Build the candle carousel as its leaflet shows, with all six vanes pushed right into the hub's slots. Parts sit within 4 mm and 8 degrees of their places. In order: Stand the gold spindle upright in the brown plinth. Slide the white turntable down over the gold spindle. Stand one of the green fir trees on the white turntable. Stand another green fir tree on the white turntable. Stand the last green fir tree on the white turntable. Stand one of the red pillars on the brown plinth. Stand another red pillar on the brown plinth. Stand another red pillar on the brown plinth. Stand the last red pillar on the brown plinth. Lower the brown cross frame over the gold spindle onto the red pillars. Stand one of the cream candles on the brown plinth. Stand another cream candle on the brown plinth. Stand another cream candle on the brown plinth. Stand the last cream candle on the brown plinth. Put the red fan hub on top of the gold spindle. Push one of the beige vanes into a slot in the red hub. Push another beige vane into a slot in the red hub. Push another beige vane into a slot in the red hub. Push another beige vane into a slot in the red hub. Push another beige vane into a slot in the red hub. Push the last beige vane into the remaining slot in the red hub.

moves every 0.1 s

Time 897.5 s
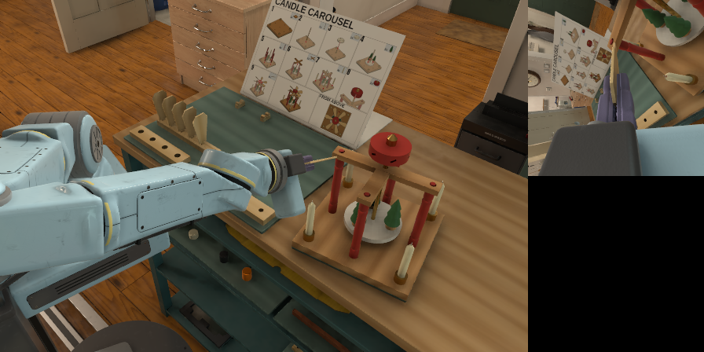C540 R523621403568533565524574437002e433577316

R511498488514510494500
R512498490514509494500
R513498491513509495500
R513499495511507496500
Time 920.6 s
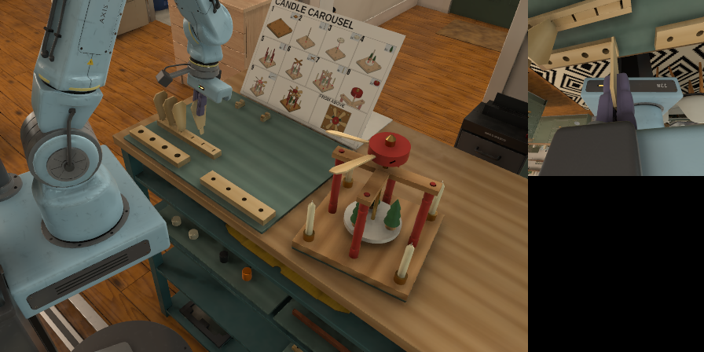C540 R466641471482598494572509431002e451526431

R526487465513502502500e489489467
R525486467514502501500
R525485467514502501500
R525485466514502502500
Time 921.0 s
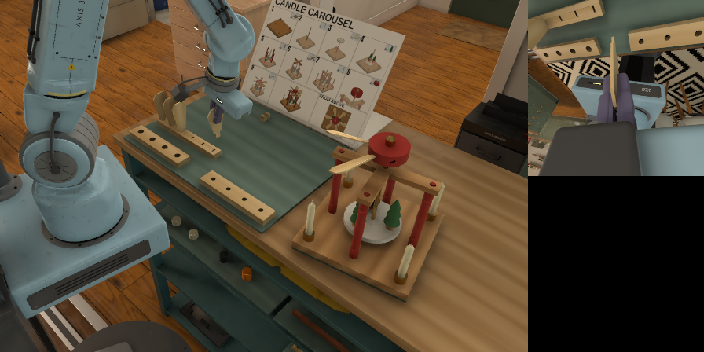C540 R476636457480597513570523432002e447522417

R526483466515502502500
R527481465516502502500
R528480465516502502500
R529479465517502502500
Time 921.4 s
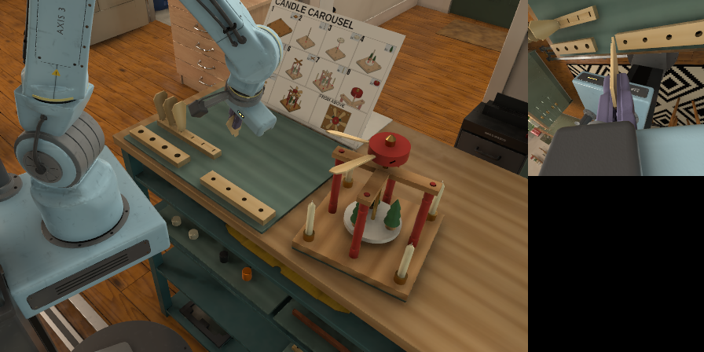C540 R487628442478591535566540437002e446521405

R530479464517502502500
R530480465517502503500
R531480465517502503500
R532480463517502502500
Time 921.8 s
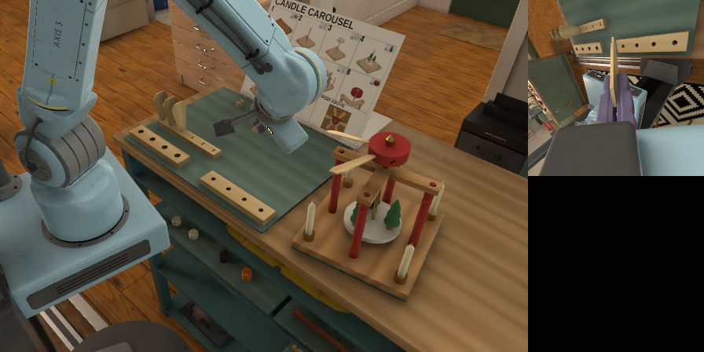C540 R500618426477578558563558448002e452525393

R532481464517502502500
R534483464518502503500
R535486464518502503500
R536489465517503502500
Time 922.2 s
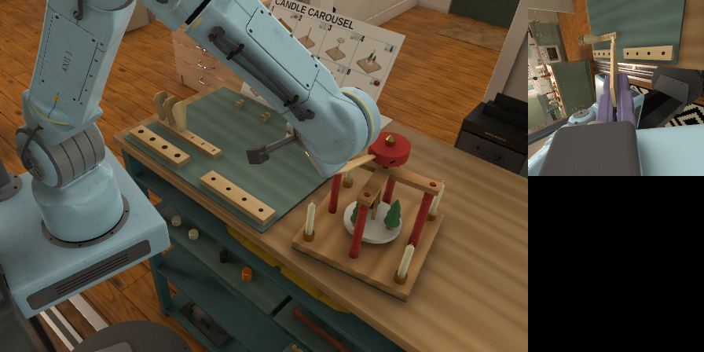C540 R515610410477559577559571462002e462533378

R537492465517503502500
R538497466517502503500
R540502467516502503500
R541508470515502503500
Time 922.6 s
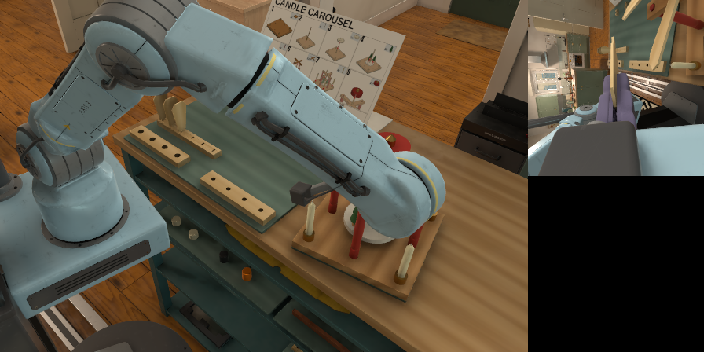C540 R531607394480537591556580480002e474550360

R541515473515502502500
R540522477513502502500
R537527485511501502500
R531528493508501502500
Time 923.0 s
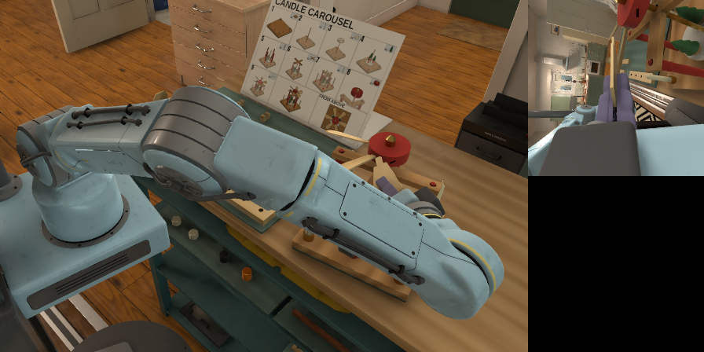C540 R548613381482518597554584495002e486576349

R522523501505501501500
R511514507
R504507507
hold
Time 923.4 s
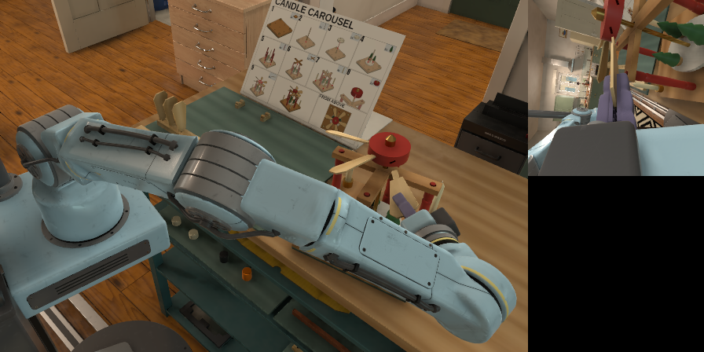C540 R556621381483511598553585500002e491586350

hold
hold
R501499505
R500498508500499500500
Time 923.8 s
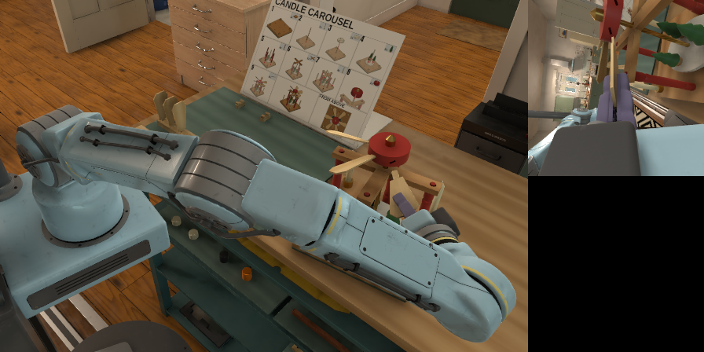C540 R556622381483511598553585500002e492586350

R500498509
R500498508
R500499507
R500500506
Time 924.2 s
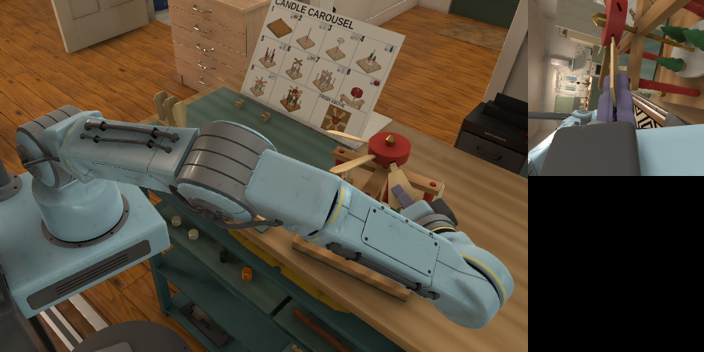C540 R556621385482511598553585500002e492584352

R500500506
R500500506
hold
hold
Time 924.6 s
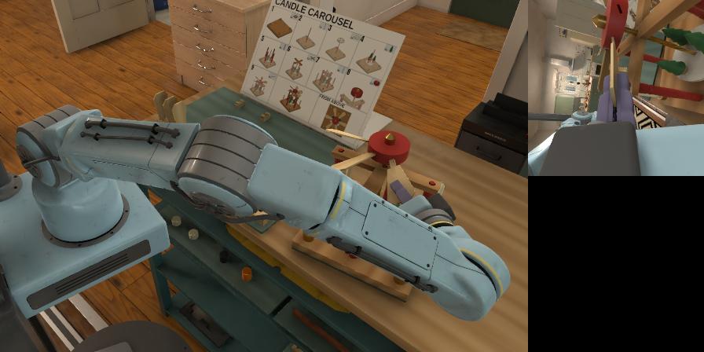C540 R556621388482511598553585501002e492583352

R500500500
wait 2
R499499501499501500500
R499498503498501499500
R499498506497501499500
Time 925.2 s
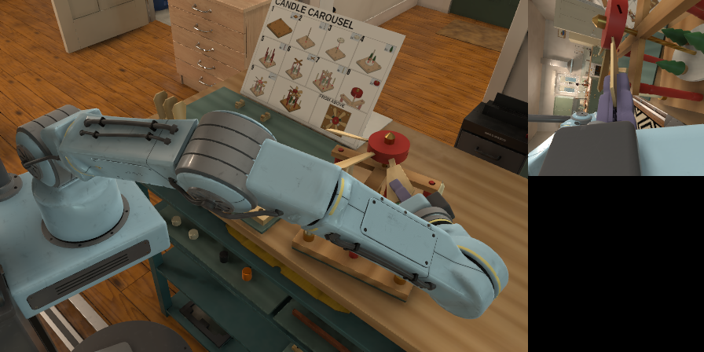C540 R556620388483512598553585499002e492581353

R500499509
R500499510
R501499508
R501500502
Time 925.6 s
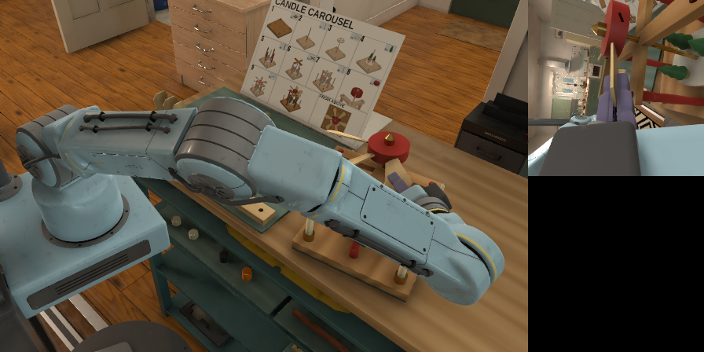C540 R556620392483514598554584497002e492579355

R501500497
R501500496
hold
hold
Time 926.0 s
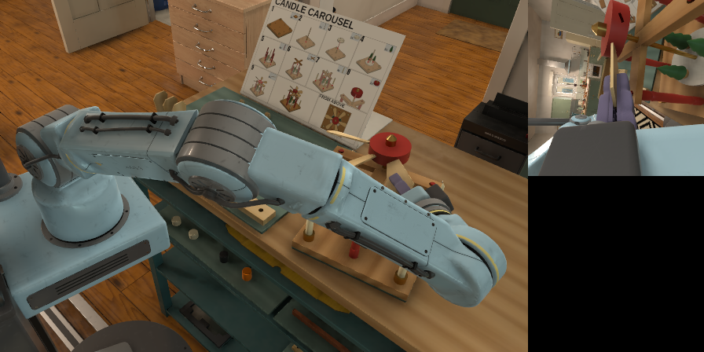C540 R556620391483514598554584497002e492579355

R500500500500500500513
hold
hold
hold
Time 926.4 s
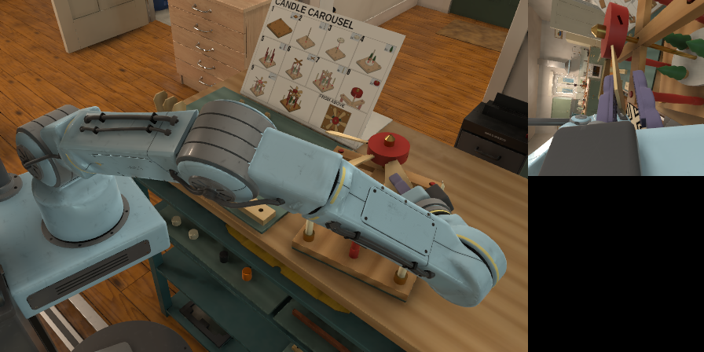C540 R557620391483514598554584497019e492579355

R500500498
R501497489
R502495479
R503495472
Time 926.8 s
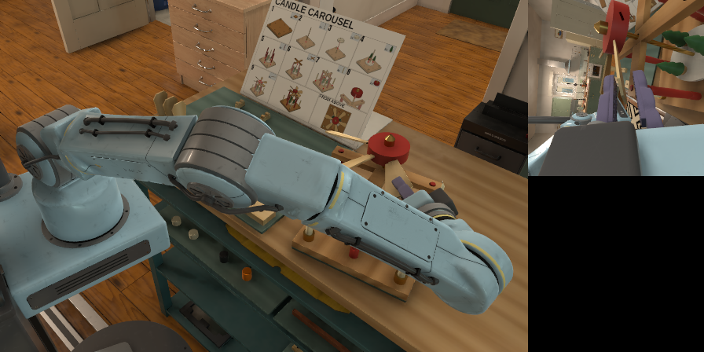C540 R557619388483514598554584497019e492581353

R502495470
R492497479497500499500
R480499491494499499500
R468499502491499498500
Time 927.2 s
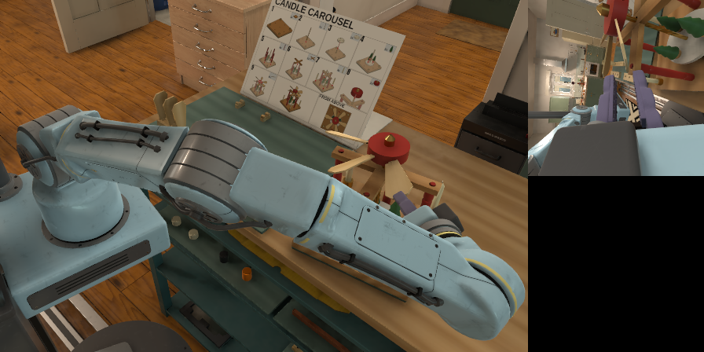C540 R553617377483519597554584493019e488580349

R461501510489499497500
R456501517487499497500
R455502521486499496500
R457502525484499496500e473446531
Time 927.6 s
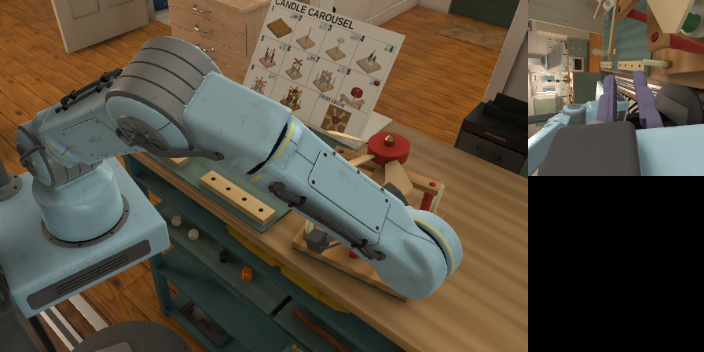C540 R535618384483537592558578479019e476557354

R459502529483499496500
R462502533483499496500
R464503535483499496500
R468503537483498496500
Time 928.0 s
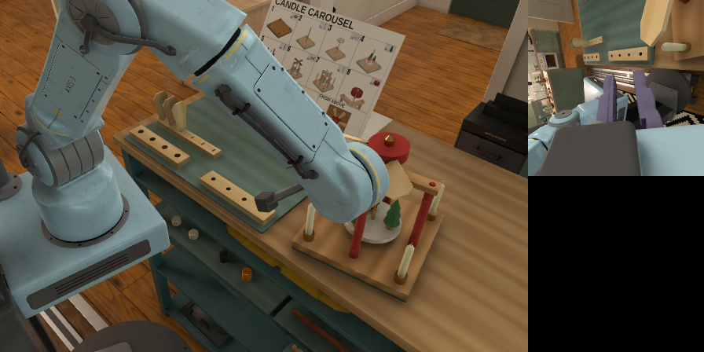C540 R518619399485559579563567461019e464537371

R470503539483498496500
R472504540483499496500
R474504542484499496500
R476505542485499496500
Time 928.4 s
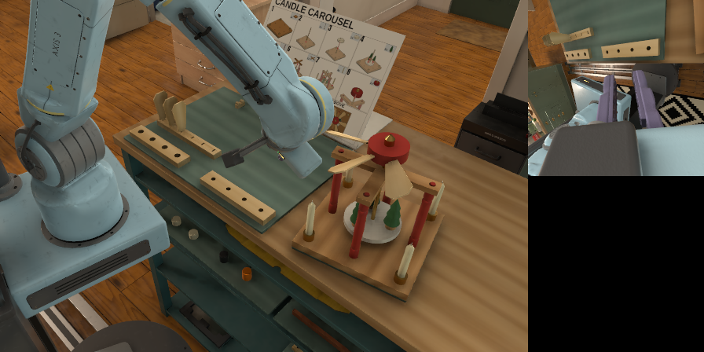C540 R506621417488578561567552447019e453525390

R477506542485499496500
R477506542486499497500
R477507542487499497500
R477508541488499497500
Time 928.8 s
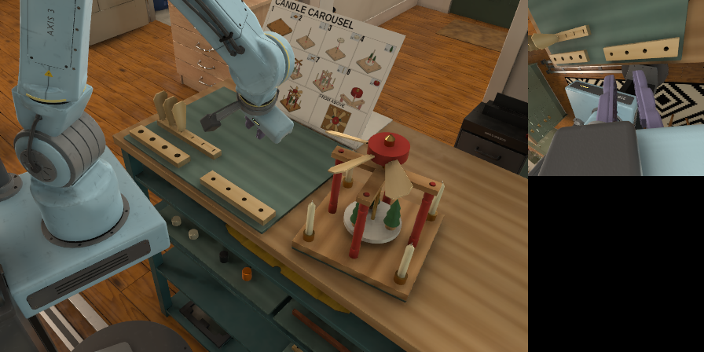C540 R496624436491590543570536439019e444520403

R476509542489499497500
R475510542490499497500
R474510541490500498500
R473511540490500498500
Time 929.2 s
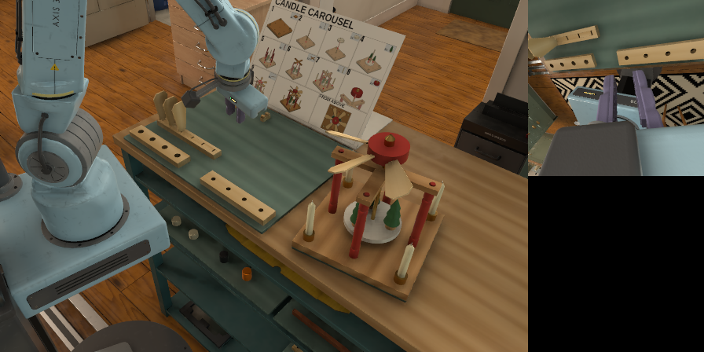C540 R485629454495596528572523435019e440519412

R472511540491500498500
R472512538492500498500
R472512537493500498500
R471512536493500498500
